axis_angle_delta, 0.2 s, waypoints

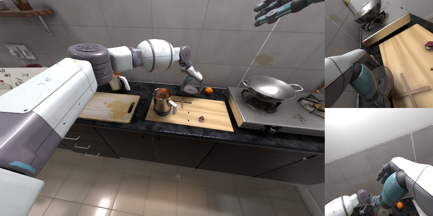R 681 -209 504, 31 76 -57, 95 -25 19, 51, tips 21 22 153, 34 94 155, 9 94 154. L 859 -79 77, 1 10 -100, -18 98 9, 107, tips 21 5 153, 30 -120 154, 6 -125 155. Base. Head 10 47. Camera 212 14 548, 67 12 -73, 17 -99 0

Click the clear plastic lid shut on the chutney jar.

right position: 0.0 0.0 0.0; gripper: 5.1; thumb: 0.0 0.0 -0.1; index: 0.0 0.0 0.0; middle: 0.0 0.0 0.0
left position: -0.5 0.0 3.2; rotation: -0.30 0.95 0.02 0.1; gripper: 9.2; thumb: 0.0 -1.0 0.2; index: -0.1 1.0 0.1; middle: 0.0 0.0 0.0
base: 0.0 0.0 0.0
